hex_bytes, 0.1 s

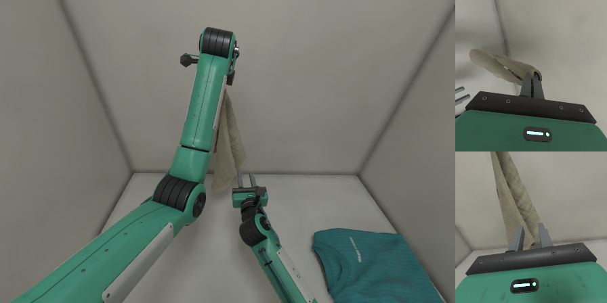R 65 508 507, -6 -3 100, 100 1 6, 30. L -28 248 657, -3 76 64, 29 -61 74, 3. Base. Head 0 38. Camera 1665, 0 62 79, 100 0 0

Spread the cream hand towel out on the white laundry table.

800800800800800800B968048027FD8398048D0FFF800800800800800
